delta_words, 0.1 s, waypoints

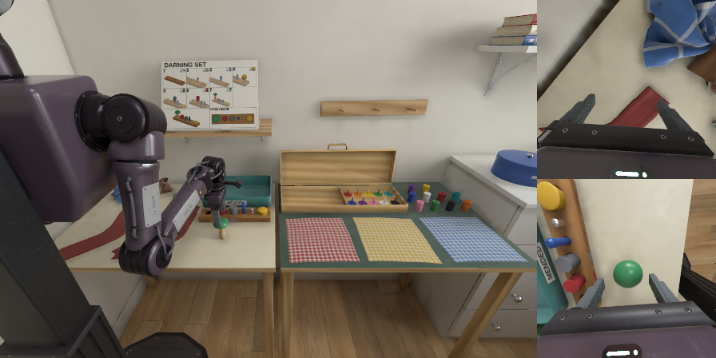R -198 572 764, 0 100 0, -2 0 -100, 79. L -747 599 947, 0 100 0, 76 0 66, 110. Base. Camera 1482, -1 48 88, 100 2 0

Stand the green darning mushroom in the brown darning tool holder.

R right 1 down 1 near 3 cw 1 L right 0 B500500500
